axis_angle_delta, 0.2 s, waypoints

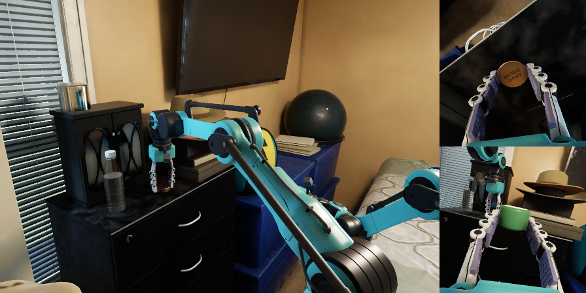R 453 560 73, -17 95 26, 98 17 0, 50. L 302 898 35, 4 10 -99, -94 35 0, 52. Camera -428 120 498, 78 55 -29, 57 -82 0

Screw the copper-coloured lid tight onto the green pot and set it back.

right position: 0.0 0.0 0.0; gripper: 3.7
left position: 0.8 -2.2 4.1; rotation: -0.01 0.01 1.00 5.5; gripper: 4.1
